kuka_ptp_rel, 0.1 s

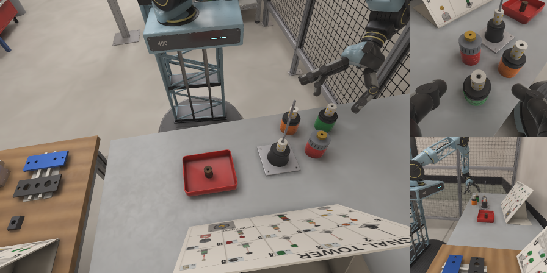R joints -50 54 33 100 -67 86 -109, 409 510 113, 57 -51 -64, -67 -74 0, 99, tips 0 -61 176, 30 122 159, 0 62 178, -30 125 157. Torso joints 485. Camera 941 136 664, -60 -8 -80, 1 100 -10

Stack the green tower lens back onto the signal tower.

PTP_REL {A1 0.05, A2 1.41, A3 -0.90, A4 0.06, A5 -1.02, A6 -1.18, A7 0.87}
GRIP(81.3)
SET_middle({middle_x 0.0, middle_y -3.1, middle_z 0.2})
